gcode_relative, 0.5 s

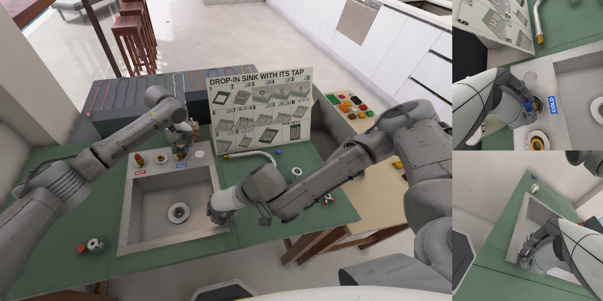R 366 -57 870, 0 0 -100, 21 98 0, 4, tips 17 41 134, 26 61 136, 7 61 135, -11 44 71. L 661 59 895, -17 39 -91, -38 82 42, 22, tips 15 -32 135, 26 -66 135, 7 -72 136, -11 -44 71. Base. Head -12 50. Camera 130 -17 1496, 63 -13 -77, -21 -98 0

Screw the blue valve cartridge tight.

T1 G91 G1 X0.0 Y0.0 Z0.0 A0.0 B0.0 C0.0 S8.2
T1 M100 (thumb) -0.6 -1.3 0.1
T2 G91 G1 X-1.9 Y1.3 Z-0.1 A0.2 B0.0 C-55.7 S5.8
T2 M100 (thumb) 1.2 -9.0 -2.7
T2 M100 (index) -0.3 3.4 -0.5
T2 M100 (middle) 0.0 3.7 -1.4
T2 M100 (ring) 0.0 0.0 -3.7
